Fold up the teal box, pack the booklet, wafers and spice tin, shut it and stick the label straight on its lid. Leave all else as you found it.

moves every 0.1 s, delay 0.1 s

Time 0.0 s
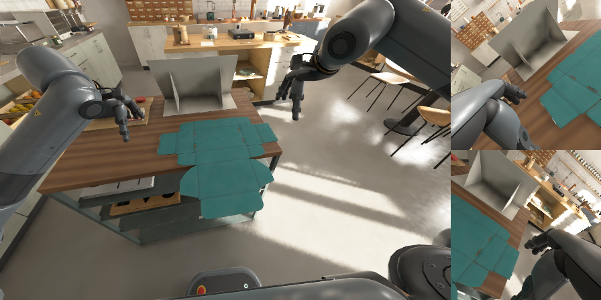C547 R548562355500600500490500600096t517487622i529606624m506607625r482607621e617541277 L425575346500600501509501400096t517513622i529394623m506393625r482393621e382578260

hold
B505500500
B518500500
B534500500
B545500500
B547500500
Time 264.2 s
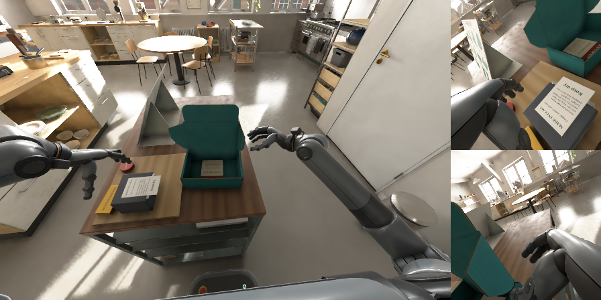C547 R527607361412547499499500600057t516510624i527583625m506584624r484583621e607603256 L404604314508598482487483402096t517529614i531379614m506377615r480378612e380523215

L472500489498486500500
L480500492499490500500
L488499496499494500500
hold
hold
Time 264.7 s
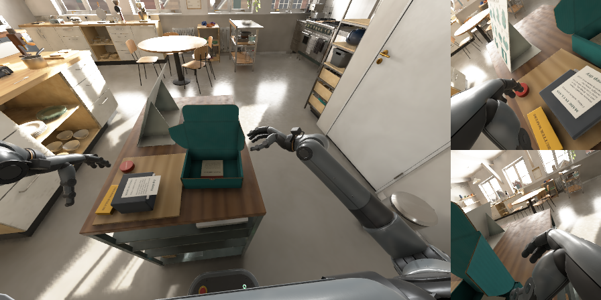C547 R527607361412547499499500600057t516510624i527583625m506584624r484583621e607603256 L395604311512598481503481402096t517529614i531379614m506377615r480378612e382521211

hold
hold
L500507500503500502500t500497501i500504503m500503502r500503502
L499515500506501504500t500495502i499506504m500505504r501505504e499501498
L498524500508502505500
L498529500511502506500m500504503r500503502
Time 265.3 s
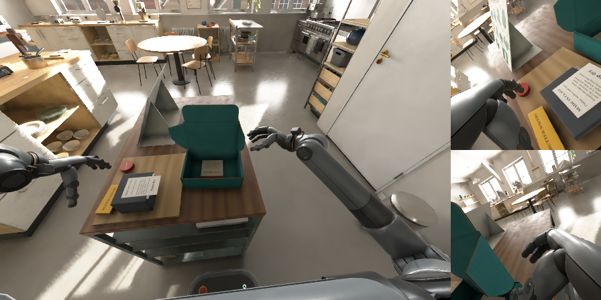C547 R527607361412547499499500600057t516510624i527583625m506584624r484583621e607603256 L394608311507599487502487401096t517526615i530383617m506381617r481382614e382522211

L499534498510502505500
L501534498508502503500
L501531499505501502500i500501500
L501527499503501502500t500498501i500503501m500502500
L500521499502500501500t500498500i500499500m500500499
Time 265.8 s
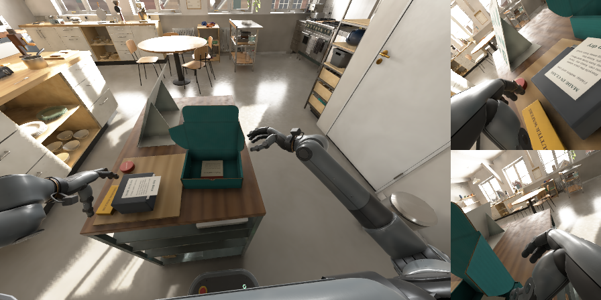C547 R527607361412547499499500600057t516510624i527583625m506584624r484583621e607603256 L394625311501600500500500400096t517524616i530386618m506384619r481384615e379527215

L500516499i500499500m500499500
L501511500m500499500
L500507500
L499504500
hold
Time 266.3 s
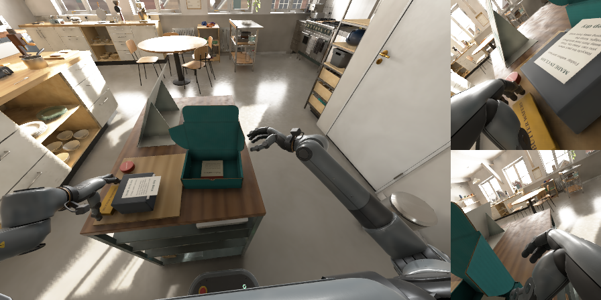C547 R527607361412547499499500600057t516510624i527583625m506584624r484583621e607603255 L394633311500600502501502400096t517521617i530385618m506384619r481384615e377530217

hold
L501499500
Lt500498502i500503502m500503502r500502502
Lt500493505i499509505m500508505r501508505
Lt500489506i499512506m500512505r501512505
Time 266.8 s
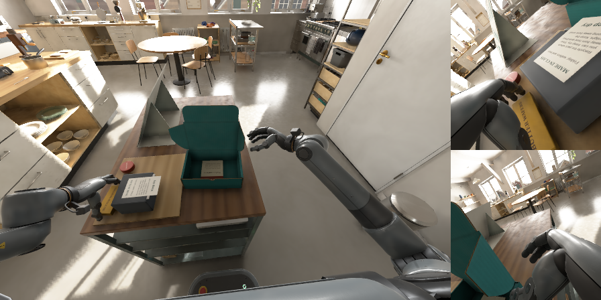C547 R527607361412547499499500600057t516510624i527583625m506584624r484583621e607603256 L394632311500600502501502400096t517519619i530388621m506387621r481386618e377530218

Lt500495502i500504502m500501501r501508503
Lt500495501i500503501m500498499
Lt500493501
Lt500494501m500501499
Li500503501
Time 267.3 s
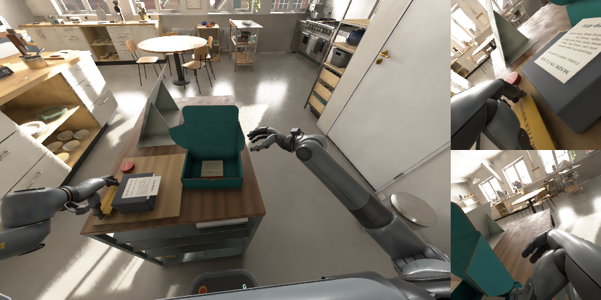C547 R527607361412547499499500600057t516510624i527583625m506584624r484583621e607603256 L394632311500600502501502400096t517514621i529392622m506390622r482394621e377530217

L499502500
hold
L500502500
hold
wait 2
L500500500
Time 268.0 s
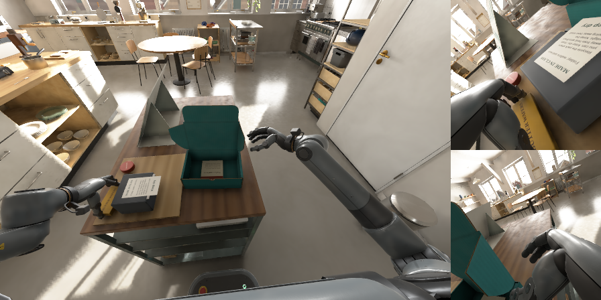C547 R527607361412547499499500600057t516510624i527583625m506584624r484583621e607603256 L394632311500600502501502400096t517514621i529392622m506391622r482394621e377530218

L500498500
L500495500
L500492500
L500491500
L500491500t500496502i500503501m500502502r500502500
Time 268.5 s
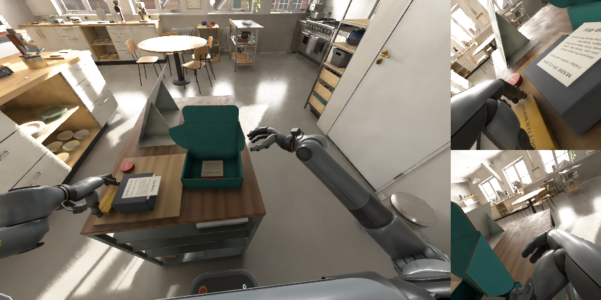C547 R527607361412547499499500600057t516510624i527583625m506584624r484583621e607603256 L394629311500600502501502400096t517511621i529397624m506391622r482394621e378528216

Lt500497501
L500498500t500497501i500499500r500502500
Lt500504499
Lt500501501m500504501
hold
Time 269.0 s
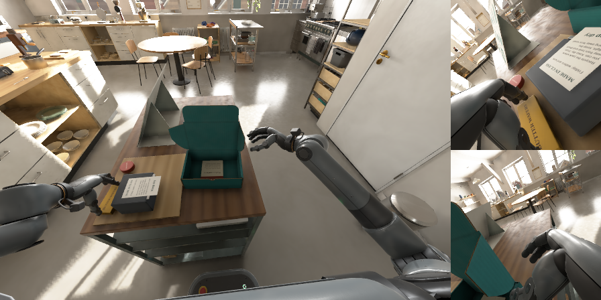C547 R527607361412547499499500600057t516510624i527583625m506584624r484583621e607603256 L394628311500600502501502400096t517511622i529397625m506393624r482397621e378527215

hold
L500502500m500502500
L500504500
L500505500
L500505500
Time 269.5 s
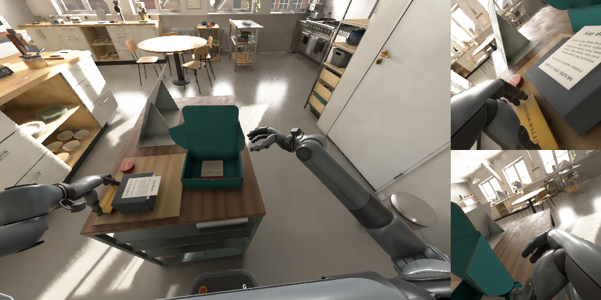C547 R527607361412547499499500600057t516510624i527583625m506584624r484583621e607603256 L394629311500600502500502400095t517509623i529397625m506397624r482397621e378528216

L500500500
hold
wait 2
L500500499
hold
Lt500501500
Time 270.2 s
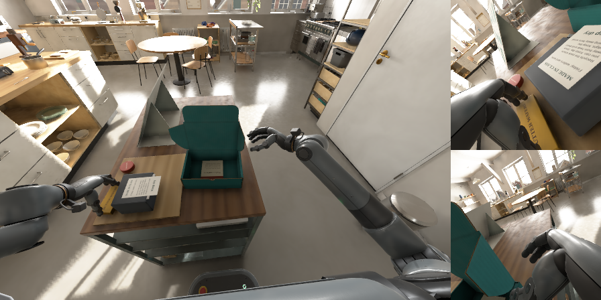C547 R527607361412547499499500600057t516510624i527583625m506584624r484583621e607603256 L394629311500600502501502400096t517509623i529397625m506397624r482397621e378528216

Lt500502499i500498499m500497500r500498500
L500501500
Lm500497500
L500502500
hold
Lm500501500
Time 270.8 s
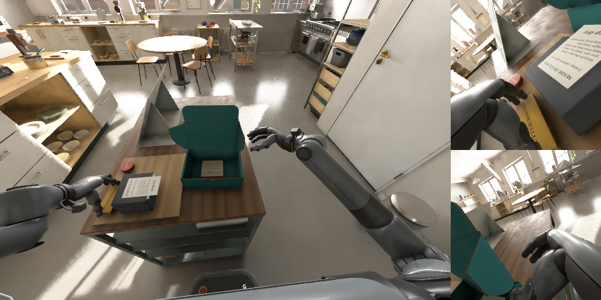C547 R527607361412547499499500600057t516510624i527583625m506584624r484583621e607603256 L394629311500600502501502400096t517511622i529395624m506394624r482395621e378528216

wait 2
L499501500
L499502500
L499502499500499500500
L498501499500498500500
L495501499499497500500
L493502499499495500500
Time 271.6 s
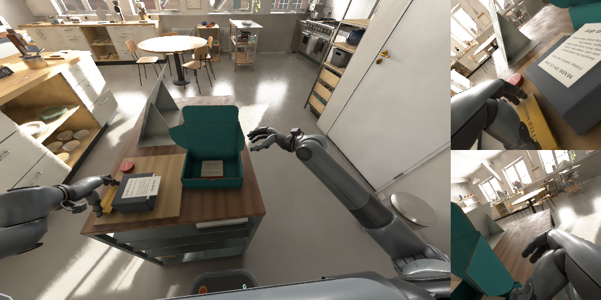C547 R527607361412547499499500600057t516510624i527583625m506584624r484583621e607603256 L393629311500600502503502400096t517511622i529395624m506394624r482395621e378528216

L492502499500495500500m500502501
L492501499500495500500
L492502499499495500500
L493502498499495500500
hold
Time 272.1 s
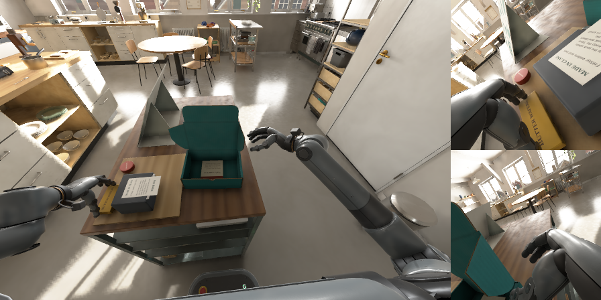C547 R527607361412547499499500600057t516510624i527583625m506584624r484583621e607603256 L389629311500600502512502401096t517511622i529395624m506394625r482395621e378528215

L498502499
hold
hold
Lm500502500
hold
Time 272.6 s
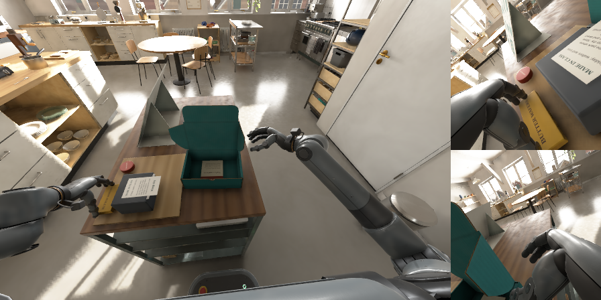C547 R527607361412547499499500600057t516510624i527583625m506584624r484583621e607603256 L389629311500600502512502401096t517511622i529395624m506395624r482395621e378528215

hold
hold
hold
Lm500502501
hold
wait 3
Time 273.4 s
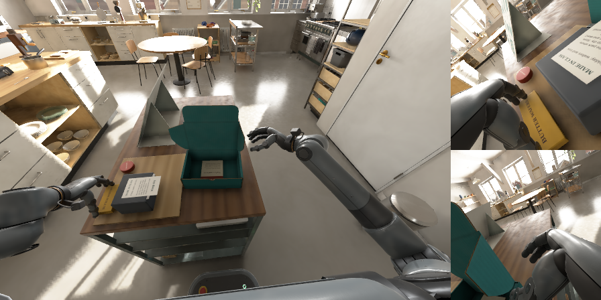C547 R527607361412547499499500600057t516510624i527583625m506584624r484583621e607603256 L389629311500600502512502401096t517511622i529395624m506395625r482395621e378528215

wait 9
Lm500503500
hold
L500501499t500515493m500501500r500505500
L500498499t500509496i499506501m500499500r501506500
L499494499499501500500t500503498i499508501r501506500
L497491500500505500500t500497501r500504500
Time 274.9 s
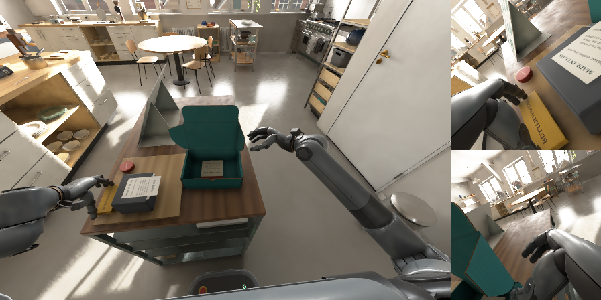C547 R527607361412547499499500600057t516510624i527583625m506584624r484583621e607603255 L389629310500600502512502401096t517520618i529399624m506395624r483400621e379527214

L495490500500509500500
L493491500500513500500
L493493500500515500500t500506498i500501500m500501500
L496496501500514500500t499505499i500506501m500504501
L497498501500511500500t500510496i500499500m500504500
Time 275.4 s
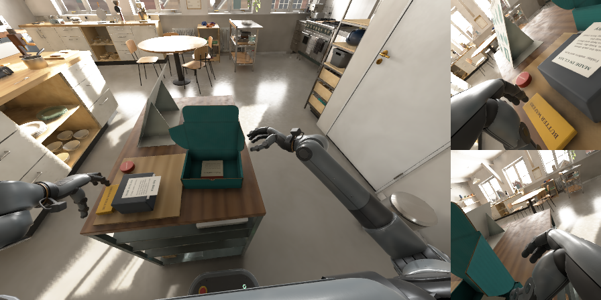C547 R527607361412547499499500600057t516510624i527583625m506584624r484583621e607603256 L386625310500600502492502400096t517520618i528404625m506395624r483403621e381521216

L498498501501510500500t500500499i500498500m500505500
L497497502501509501500t500492503m500504500
L500499501500509500500t500492503m500504500
L502501500500510499500
L502502500500510499500
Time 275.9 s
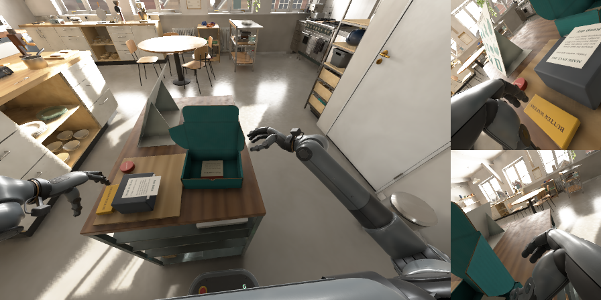C547 R527607361412547499499500600057t516510624i527583625m506584624r484583621e607603256 L385624311501600502474503403096t517518619i528403625m506402625r483403621e385512227

L501501500500512500500
L500500500500515500500
L500500500500517499500t500503500i500501500m500501500
L500500501500518499500t500502500i500507501m500504500
L500501500500517500500t500511495i500499500m500501500
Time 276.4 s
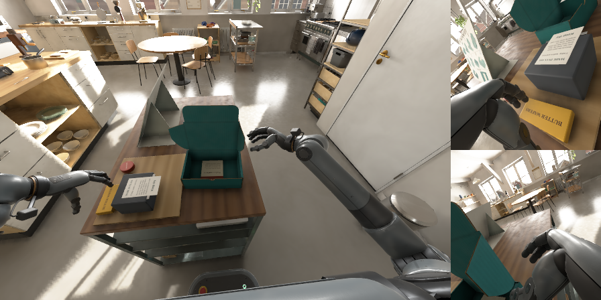C547 R527607361412547499499500600057t516510624i527583625m506584624r484583621e607603256 L386624311502600502450503414096t517518620i528404625m506403625r483403621e387511236

L500500500500517500500t500503498i500498500m500499500
L500500501500517499500t500496501
L500500501500517499500
L500500500500517499500
L500500500501517499500
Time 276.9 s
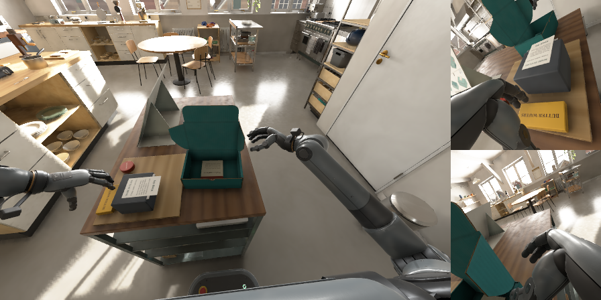C547 R527607361412547499499500600057t516510624i527583625m506584624r484583621e607603256 L386625311503600502425504434096t517518619i528403625m506403625r483403621e386514242

L500500500501517499500
L500500501500517500500
L500500501500517500500t500505499i500502500m500501500e497510509
L500500501500517500500t499498501i499508501m500505500e496512507
L499500501500517499500t499487505i499514501m500508500
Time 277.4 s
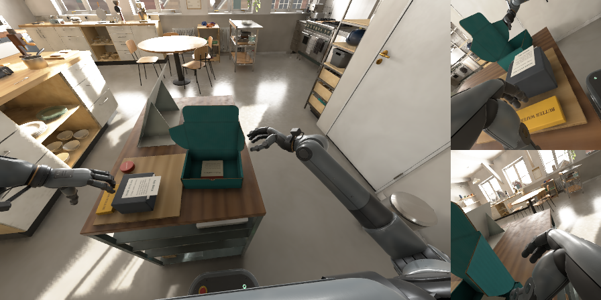C547 R527607361412547499499500600057t516510624i527583625m506584624r484583621e607603255 L386625312504600502408505461096t517519619i528405625m506404625r483403621e385519246

L500500501500516499500t500509495i500497499m500498500
L501500501500514500500t501506496
L501499500500510500500t501502499
L500499500500505500500t500493504
Lt500492504
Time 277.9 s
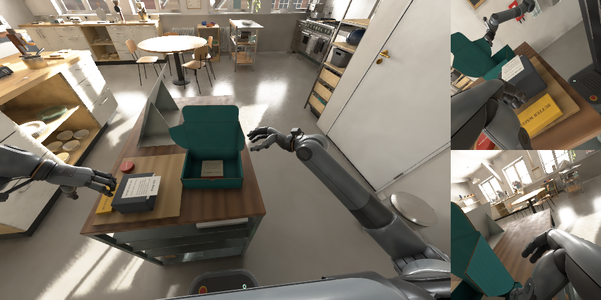C547 R527607361412547499499500600057t516510624i527583625m506584624r484583621e607603255 L386624312505600501401505485096t517518619i528404625m506403625r483403621e386521252

Lt500489504
Lt500495502i500502501m500501500
L500500500t500486503i499509501m500505500
Lt500495500i500499500m500499500
Lt500492501i500501500m500501500e496503495
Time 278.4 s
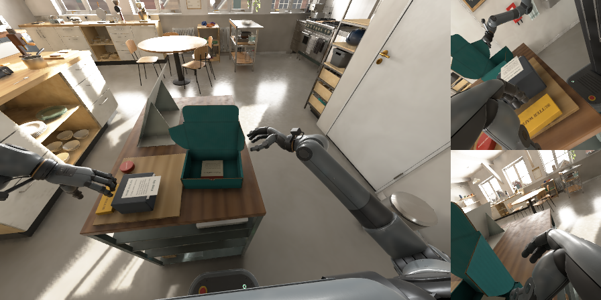C547 R527607361412547499499500600057t516510624i527583625m506584624r484583621e607603256 L386624312505600501401505485080t517504624i528409625m506406625r483403621e386521252

Lt500502499i501495499m500497500e491508489
Lm500499500e488511486
L500501499e489512487
Li500499500e491511488
L501500500
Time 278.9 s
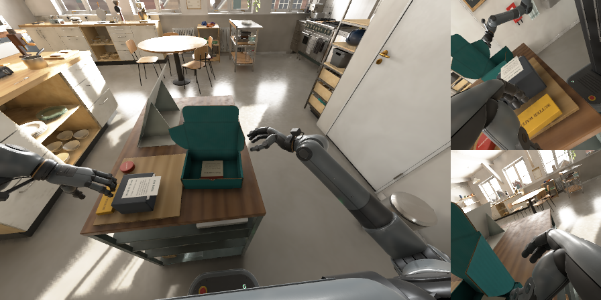C547 R527607361412547499499500600057t516510624i527583625m506584624r484583621e607603256 L386625312505600501401505485083t517503624i528404624m506403625r483403621e381526246

hold
hold
hold
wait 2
L499499500
L496497499
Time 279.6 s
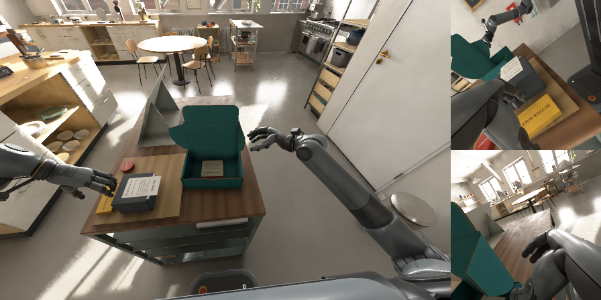C547 R527607361412547499499500600057t516510624i527583625m506584624r484583621e607603256 L385624312505600501401505485084t517504624i528403625m506403625r483403621e381527246

L493495498501499501500
L491494498501499502500
L488492497501498503500
L486491496501498503500e499495491
L485490495501498502500e499495491
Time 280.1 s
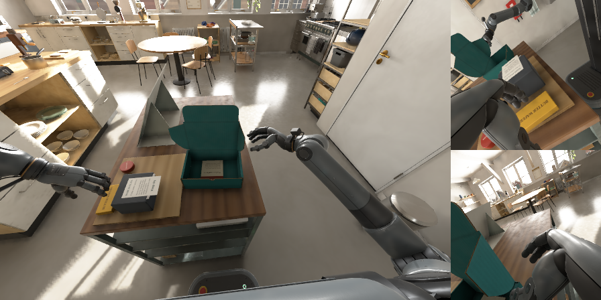C547 R527607361412547499499500600057t516510624i527583625m506584624r484583621e607603256 L380621311501600503402502482084t517504624i528403625m506403625r483403621e380526241

L485490494501497502500e498497489
L484490493501496503500e497498486
L485491493501497503500e497500486
L487493492501497502500e497501486
L489495492500497501500e496504486
